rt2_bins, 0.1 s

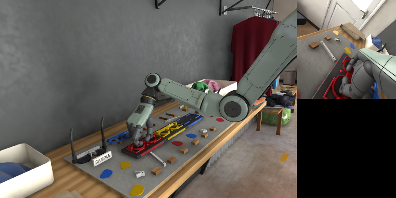R 482 368 27, 0 0 -100, -41 91 0, 11, tips 22 35 129, 24 75 131, 8 55 76, -14 52 68. Base. Camera -265 715 436, 86 -44 -26, -47 -88 -5

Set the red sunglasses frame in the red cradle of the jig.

0 128 128 128 128 128 128 255 128 124 130 127 131 130 128 128 128 128 128 128 128 128 128
